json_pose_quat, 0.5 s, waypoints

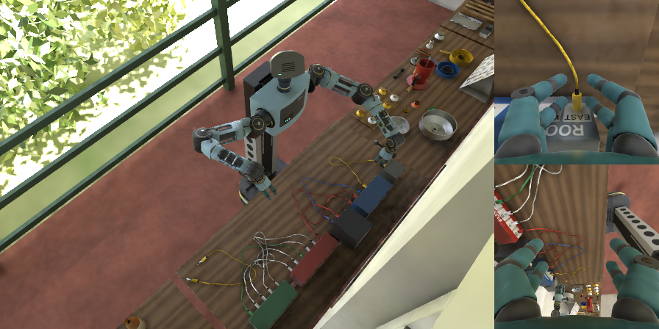R 298 -409 1136, 5 26 -96, -98 18 0, 89, tips 19 -52 131, 19 52 131, -19 52 131, -19 -52 131. L 577 283 856, -7 0 -100, 2 100 0, 26, tips 19 21 131, 19 -20 131, -19 -21 131, -19 21 131. Base. Camera 823 -987 2594, -39 36 -85, 72 69 -5
{"right": {"position": [0.298, -0.409, 1.136], "rotation": [0.104, -0.635, 0.761, 0.087], "gripper": 0.089, "thumb": [0.019, -0.052, 0.131], "index": [0.019, 0.052, 0.131], "middle": [-0.019, 0.052, 0.131], "ring": [-0.019, -0.052, 0.131]}, "left": {"position": [0.577, 0.283, 0.856], "rotation": [0.036, -0.012, -0.999, -0.002], "gripper": 0.026, "thumb": [0.019, 0.021, 0.131], "index": [0.019, -0.020, 0.131], "middle": [-0.019, -0.021, 0.131], "ring": [-0.019, 0.021, 0.131]}, "base": [0.000, 0.000, 0.000]}

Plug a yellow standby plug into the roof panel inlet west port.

{"right": {"position": [0.296, -0.408, 1.137], "index": [0.019, 0.053, 0.131]}, "left": {"position": [0.511, 0.217, 0.900], "rotation": [0.034, -0.159, -0.987, -0.003], "index": [0.019, -0.021, 0.131], "middle": [-0.019, -0.022, 0.131]}, "base": [0.000, 0.000, 0.001]}
